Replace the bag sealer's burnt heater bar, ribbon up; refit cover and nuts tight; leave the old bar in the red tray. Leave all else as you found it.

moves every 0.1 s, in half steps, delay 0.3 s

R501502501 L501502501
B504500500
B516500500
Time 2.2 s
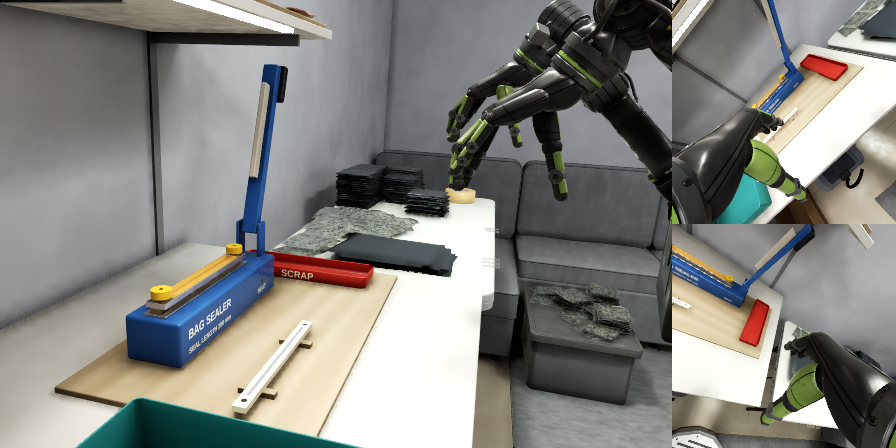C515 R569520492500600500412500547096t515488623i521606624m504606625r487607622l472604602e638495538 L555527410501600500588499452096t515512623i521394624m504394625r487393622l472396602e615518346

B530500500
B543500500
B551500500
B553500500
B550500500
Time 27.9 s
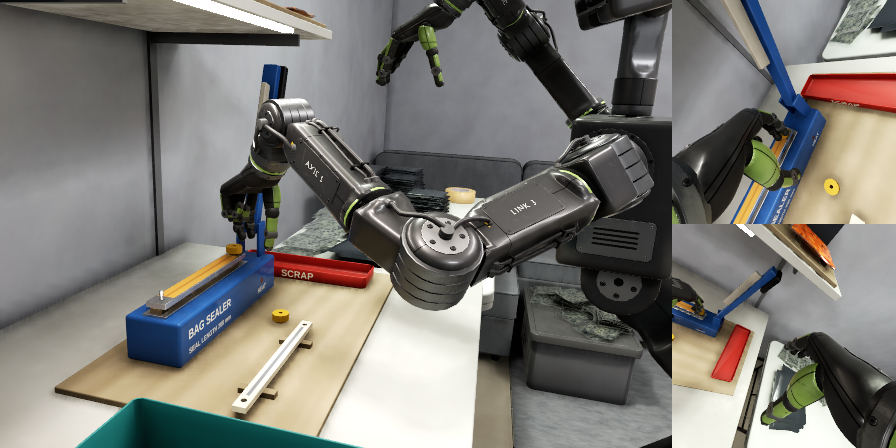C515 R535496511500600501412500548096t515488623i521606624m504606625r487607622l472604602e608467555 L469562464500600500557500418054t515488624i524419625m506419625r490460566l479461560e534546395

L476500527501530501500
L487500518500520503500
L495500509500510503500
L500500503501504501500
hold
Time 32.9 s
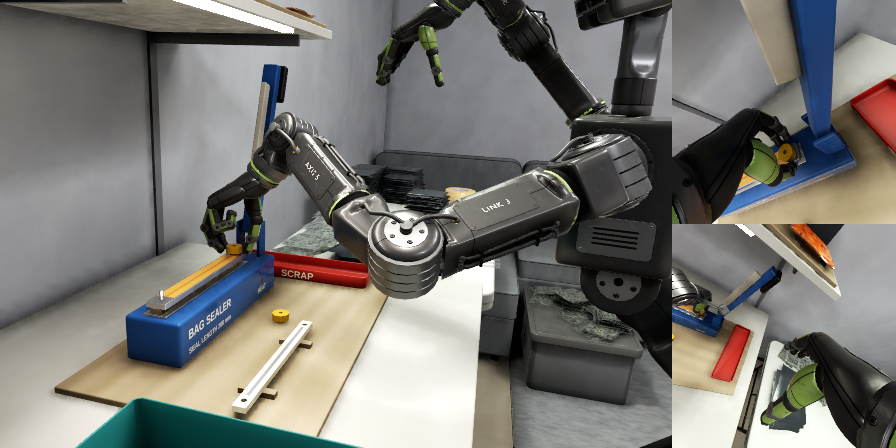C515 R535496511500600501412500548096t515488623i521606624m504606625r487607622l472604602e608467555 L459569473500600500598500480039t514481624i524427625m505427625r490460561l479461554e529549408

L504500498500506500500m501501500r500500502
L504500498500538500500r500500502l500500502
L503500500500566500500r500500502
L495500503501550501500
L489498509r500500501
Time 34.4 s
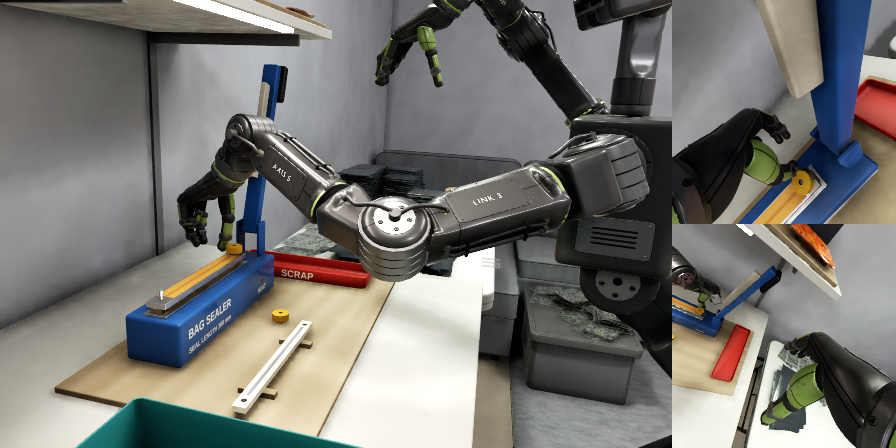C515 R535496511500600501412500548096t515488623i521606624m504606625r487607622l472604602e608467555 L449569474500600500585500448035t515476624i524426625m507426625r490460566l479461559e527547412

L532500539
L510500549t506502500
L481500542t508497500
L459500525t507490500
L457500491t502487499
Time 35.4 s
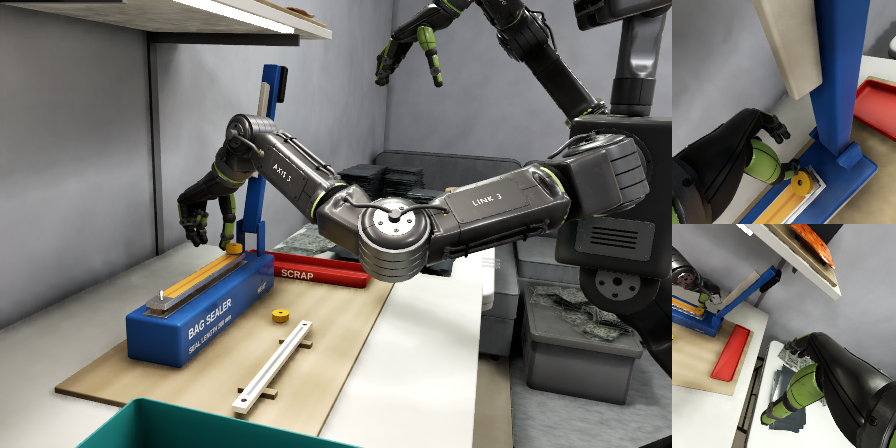C515 R535496511500600501412500548096t515488623i521606624m504606625r487607622l472604602e608467555 L449569475500600500585500448032t518473623i524426625m507426625r490460566l479461559e527547412

L532500542t501507501
L512500550t506505501
L483500544t509499501
L461500527t509491500
L457500494t503486500
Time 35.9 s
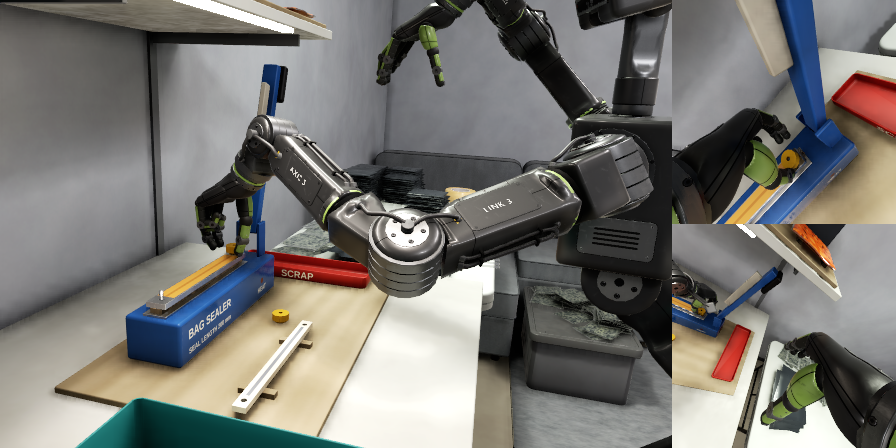C515 R536496510500600501412500547096t515488623i521606624m504606625r487607622l472604602e608467556 L457569477500600500585500448048t509489624i524426625m507426625r490460566l479461559e529548409

L469500462t498487499
L499500446t495492499
L528502450t493498500
L546502482t494505501
L549502517t497509501
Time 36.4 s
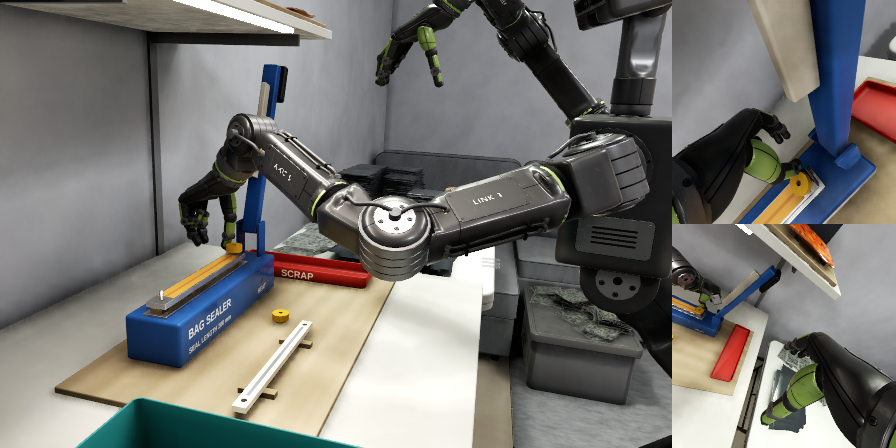C515 R535496511500600500412500548096t515488623i521606624m504606625r487607622l472604602e608467555 L449569475500600500585500448031t520472623i524426625m507426625r490460566l479461559e527547412

L534500540t500509501
L513500552t506507501
L483498546t510501501
L461500529t511492501
L456500496t506484500
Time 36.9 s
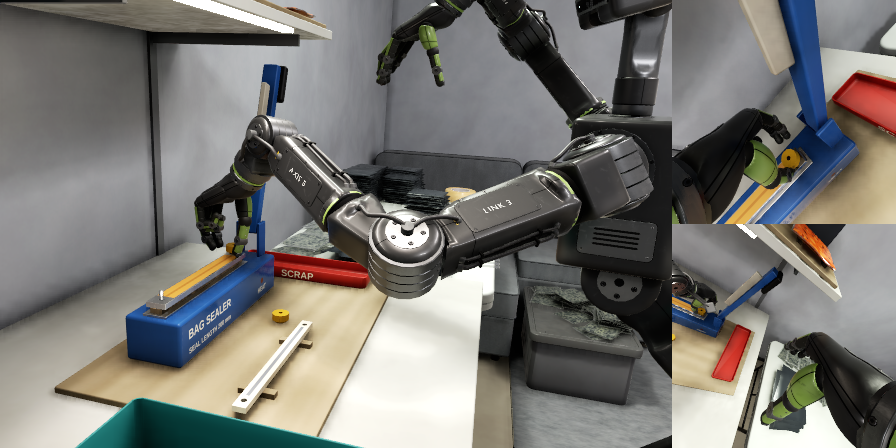C515 R536496510500600501412500547096t515488623i521606624m504606625r487607622l472604602e608467556 L457569476500600500585500448048t506489624i524426625m507426625r490460566l479461559e529549409

L469500462t498484499
L499500446t495490499
L528502450t493497500
L545502479t493504501
L551502515t496510501e497504513
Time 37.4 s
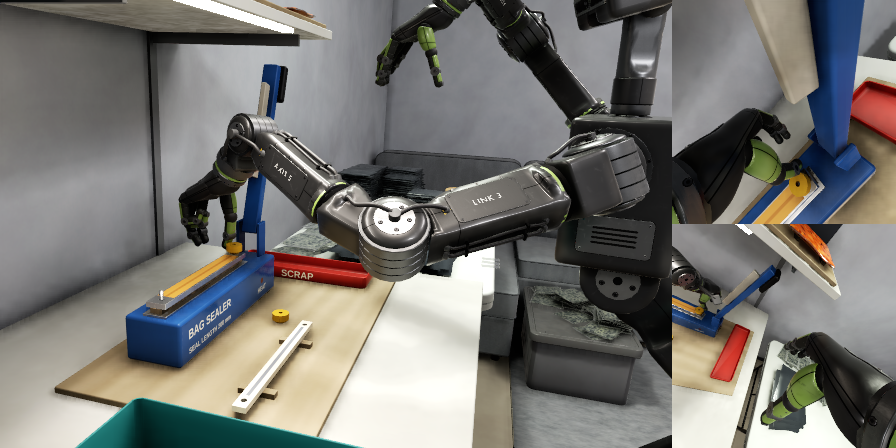C515 R535496512500600500412500548096t515488623i521606624m504606625r487607622l472604602e608467555 L449569475500600500585500448031t521472623i524426625m507426625r490460566l479461559e527547413

L535500542t499511501
L513500552t506509501
L485500548t510502501
L461500529t512493501
L456500496t507484500
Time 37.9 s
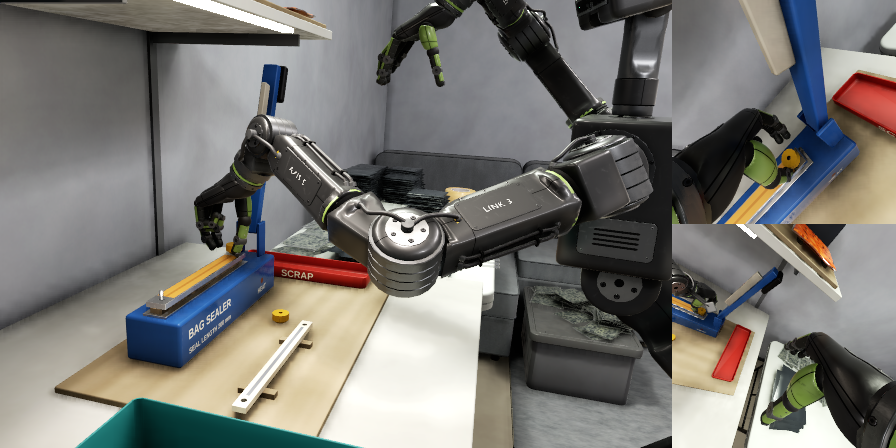C515 R536495510500600501412500547096t515488623i521606624m504606625r487607622l472604602e608467555 L457569476500600500585500448048t506489624i524426625m507426625r490460566l479461559e529548409

L466500462t500482500
L498500445t495489499
L529502449t492496500
L548502479t493504501
L551502515t496511502
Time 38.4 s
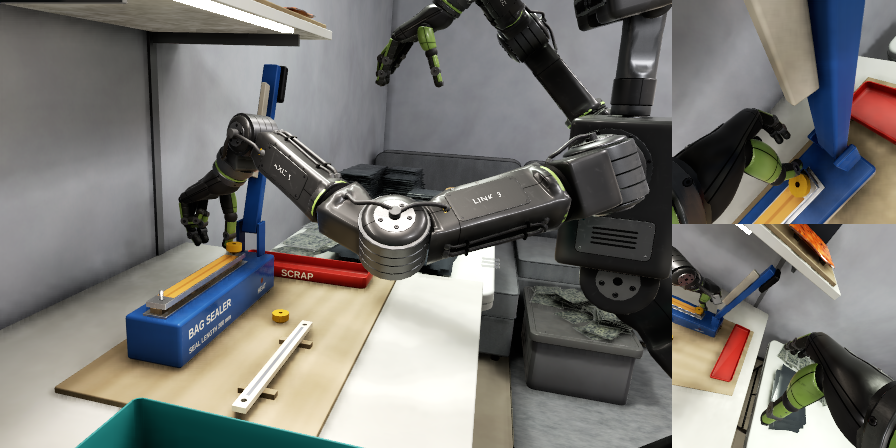C515 R535496512500600500412500548096t515488623i521606624m504606625r487607622l472604602e608467555 L449569475500600500585500448031t522472623i524426625m507426625r490460566l479461559e527546412

L534500540t500511501
L512502553t505507501
L482502545t507499500
L456502523t503494500
L457500489t500493500
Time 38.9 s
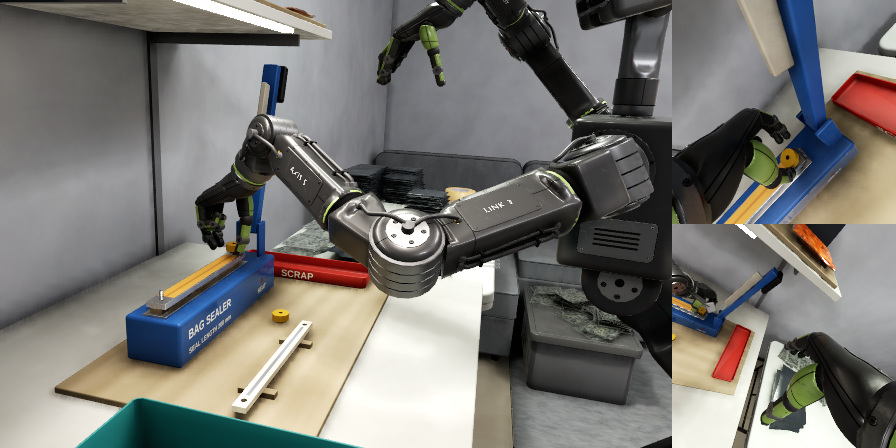C515 R536495510500600501412500547096t515488623i521606624m504606625r487607622l472604602e608467555 L457569475500600500585500448045t510486624i524426625m507426625r490460566l479461559e529549407

L475500459t498496500
L505498449t498498500
L533500457t498501500
L553500485t499503500
L559500509
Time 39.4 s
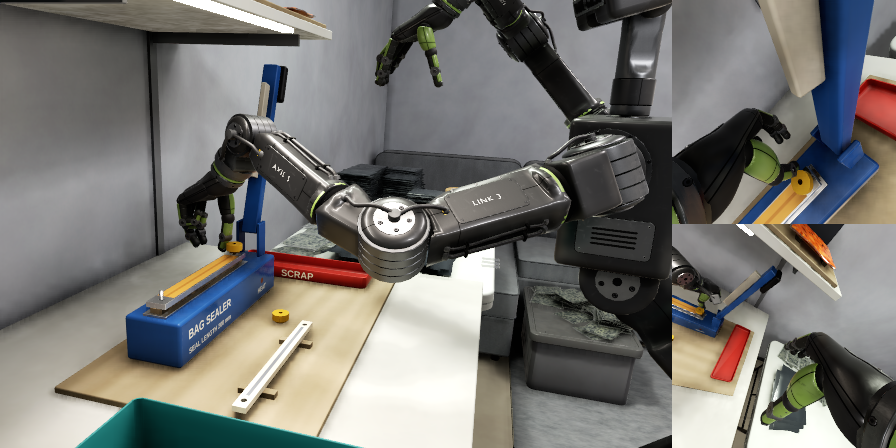C515 R535496511500600501412500548096t515488623i521606624m504606625r487607622l472604602e608467555 L449569474500600500585500448036t515477624i524426625m507426625r490460566l479461559e527547412

L542500510t501502500
L519500503
L507498498t501500500
hold
hold
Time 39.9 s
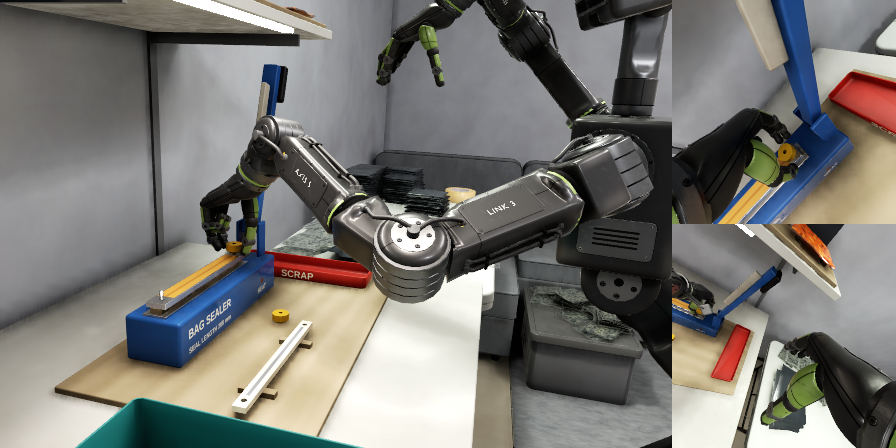C515 R535496511500600501412500548096t515488623i521606624m504606625r487607622l472604602e608467555 L459569473499600500585501448040t515481624i524426625m507426625r490460566l479461559e531550405

hold
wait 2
L504500498t500495500i500504500m500505500
L504498498
Lt500495500i500504500m500505500
Lt500496500i500504500m500505500
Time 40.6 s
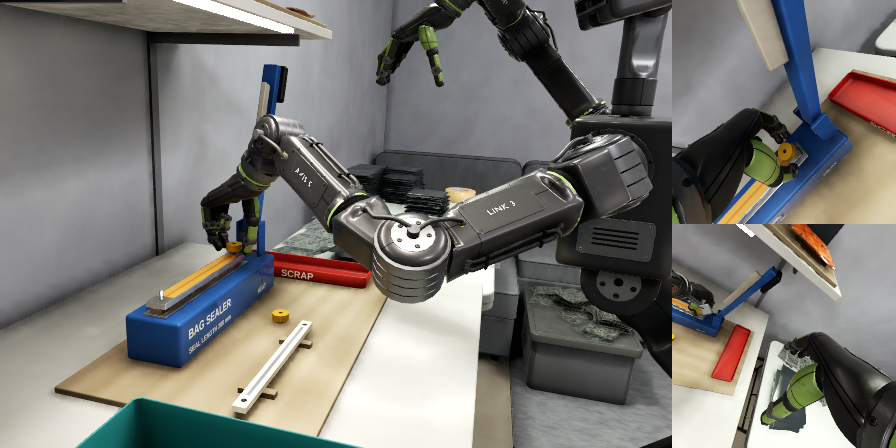C515 R535496511500600501412500548096t515488623i521606624m504606625r487607622l472604602e608467555 L459569473500600500585500448039t515481624i524426625m507426625r490460566l479461559e531549405

Lt500496500i500504500m500505500
L506500500500492500500t500496500i500504500m500505500
L506500500500456500500t500501500i500504500m500505500
L504500501501424499500t500501500i500504500m499500500e481500555
L504496501501442501500i500504501
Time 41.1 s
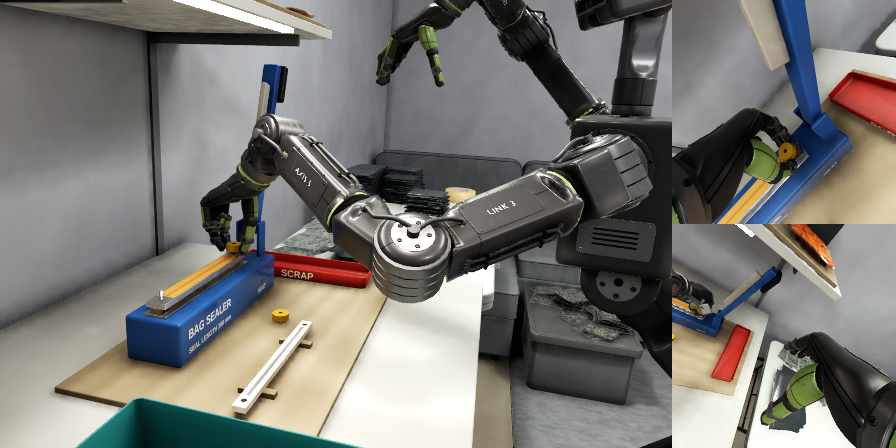C515 R535496511500600501412500548096t515488623i521606624m504606625r487607622l472604602e608467555 L459569472500600500585500448026t515474624i524433625m507434625r490460566l479461559e531549404

L504492501i500504500m500499500
L504490498500496500500i500506500
L504488498t500496499i500503499m500501499
Lt500491498i499504498m500503498r500500499l500500499
L506496500t501490498i499504498m500504499r500500497l500500497
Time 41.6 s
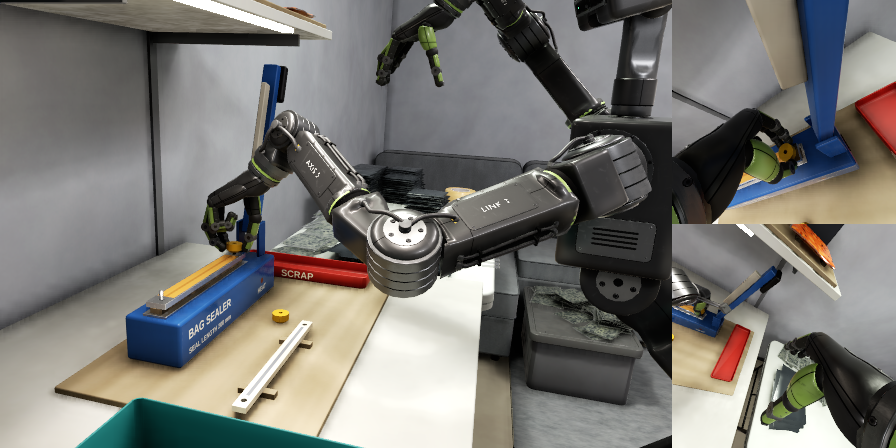C515 R535496511500600501412500548096t515488623i521606624m504606625r487607622l472604602e608467555 L459568472499600500599501485023t515475625i524438626m506435625r490460566l479461559e529549408

hold
Lt501490498i499506499m500505499r500500497l501500497
Lt501488497i499507498r500500497
Lm500505498l500499498
L504502501t501487497i499507498m500506498r500500497l500500498
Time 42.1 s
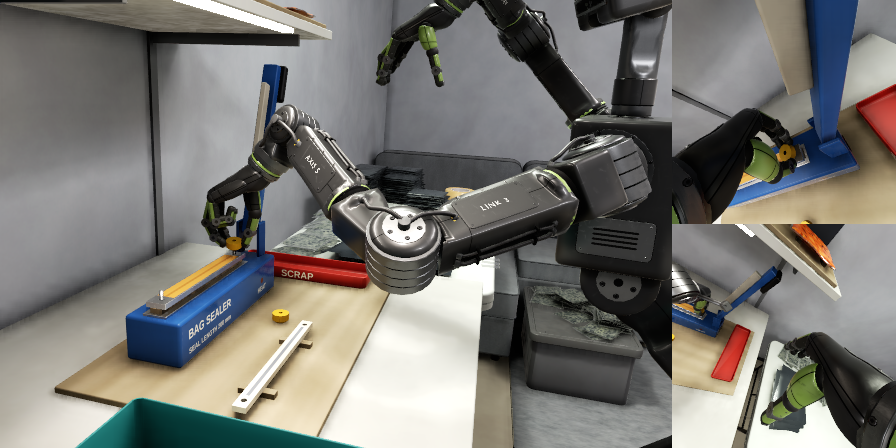C515 R535496511500600501412500548096t515488623i521606624m504606625r487607622l472604602e608467555 L459566472500600500599500485020t515473624i524439625m506436625r491460563l479461557e529548409

L504506501l500500498
L504512501r499499497l500499498
L504512498
L504510498
Lm499507498r500499499l500499498
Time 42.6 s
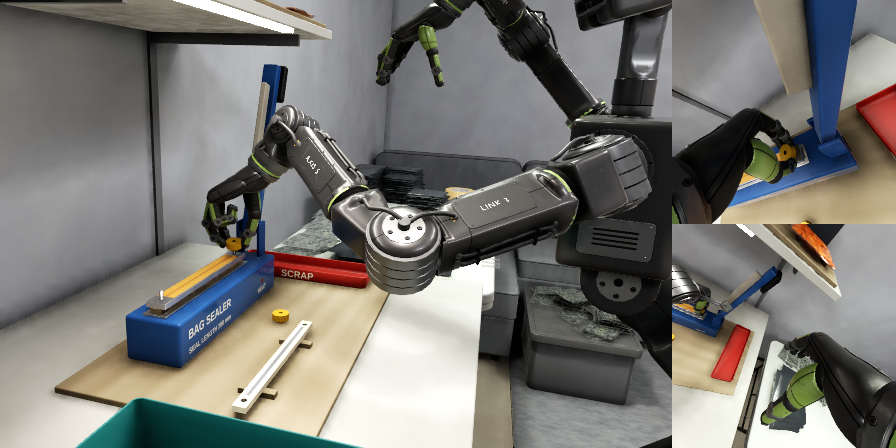C515 R535496511500600501412500548096t515488623i521606624m504606625r487607622l472604602e608467555 L459567472500600500599500485019t515472624i524440626m507437625r491460559l479460553e529549409

Lt501485496i498508497m499508497
Lt501484496i498509497r500498499
Lt501483495m500509497
Lt501487497i498507498m500506498
Lt500496499i499502499m500502499r500501500
Lt500501500i500499500m500499500
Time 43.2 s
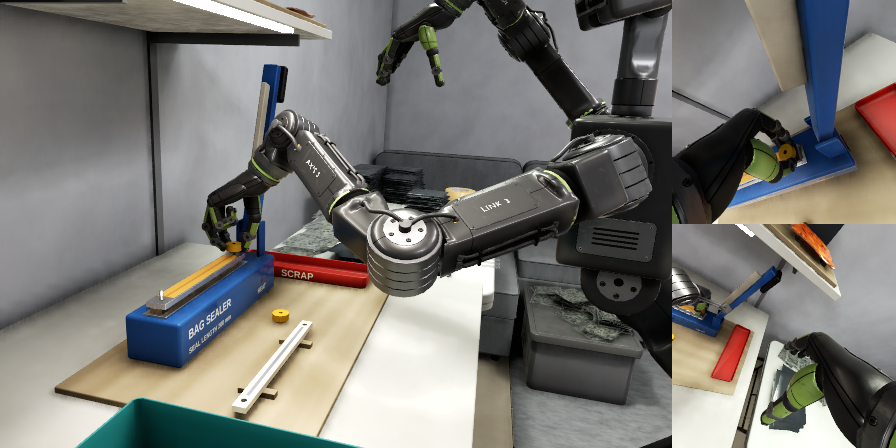C515 R535496511500600501412500548096t515488623i521606624m504606625r487607622l472604602e608468555 L459568473499600500599501485019t516472624i524440626m506437625r490458556l478458551e529549409

Lt500503500i500497500m500497500
Lt500505500i500495500m500495500
Lt500510500i500485499m500489500r500502503l501502502
Lt500507500m500492500r500501506l501502505
Lt500503500i500493500r500501505l500501504
Ll499499504
Lr500499504l500501504
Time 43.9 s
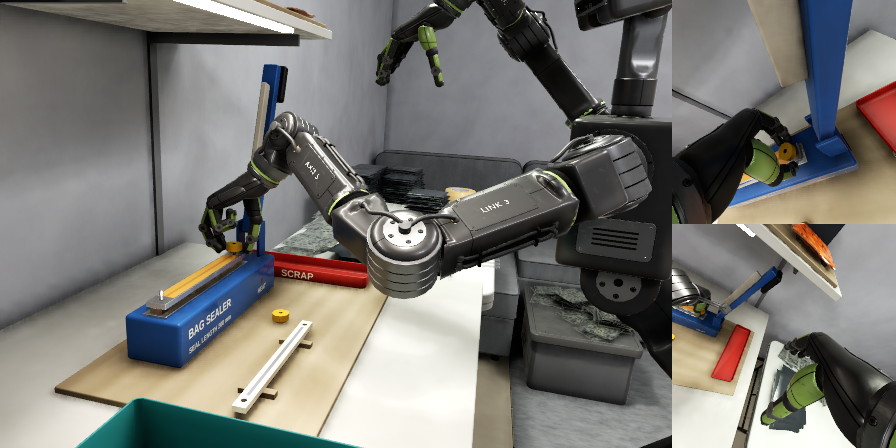C515 R535496511500600501412500547096t515488623i521606624m504606625r487607622l472604602e608468555 L459569472500600500599500485040t515482624i524426625m506426625r490460559l479460553e529549408

Ll501501504
hold
Lr500500502
hold
hold
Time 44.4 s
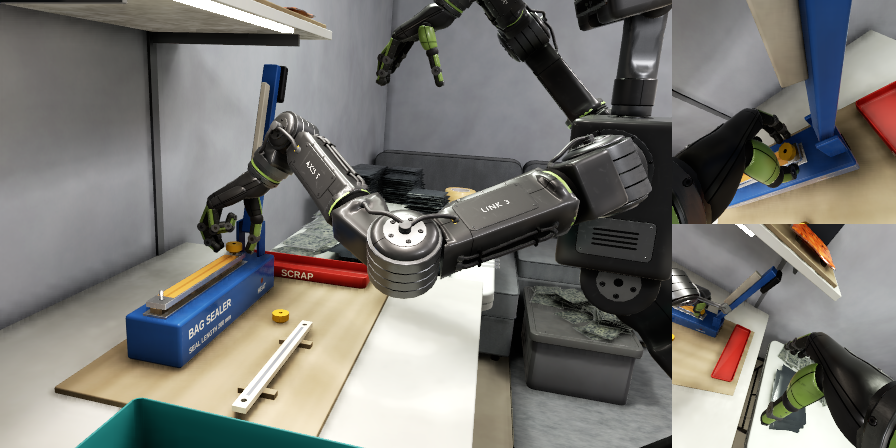C515 R535496511500600501412500548096t515488623i521606624m504606625r487607622l472604602e608467555 L459569472500600500599500485041t515481624i524425626m506426625r490459566l479461559e529549408

L506500500500546500500
L503500500500582500500
L494500500501558501500
L489502509501522501500
L493502529
L494502540t500499500
L478500537t502494500
